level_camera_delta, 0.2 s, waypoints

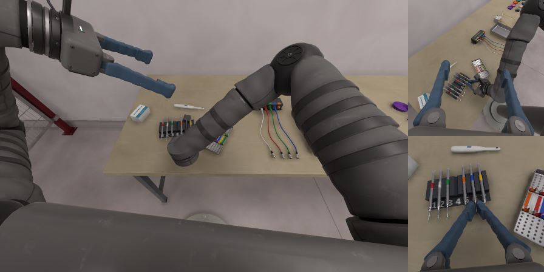R -82 544 395, -8 70 71, 99 0 11, 1. L -112 179 319, 65 60 47, 50 12 -85, 124. Camera 567, 0 81 59, 100 0 0

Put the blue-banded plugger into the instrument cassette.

R500494500500500500499
